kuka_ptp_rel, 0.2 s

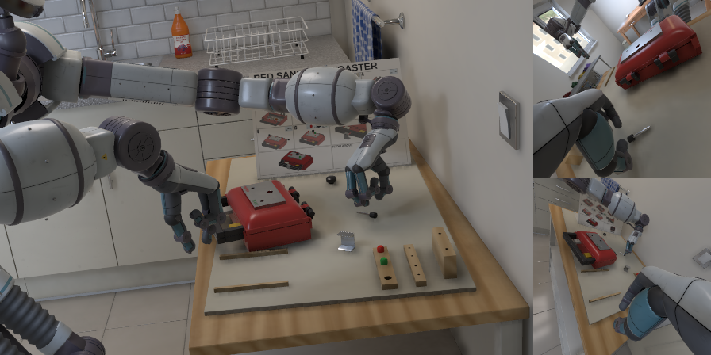R joints 87 92 -63 134 89 -51 0, 518 -330 179, 0 0 -100, 74 67 0, 7, tips 22 39 153, 24 78 155, 8 54 93. L joints 100 16 -67 43 107 -93 -115, 872 49 48, 13 -19 -97, 71 70 -4, 14, tips 24 -33 133, 26 -81 135, 9 -55 93. Torso joints 434. Base. Camera 729 -1576 754, -5 93 -35, 99 2 -11

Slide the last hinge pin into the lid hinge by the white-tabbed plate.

R: GRIP(7.0)
L: PTP_REL {A1 0.45, A2 -1.17, A3 -0.48, A4 -2.17, A5 -0.36, A6 -0.97, A7 -0.11}
L: GRIP(13.5)
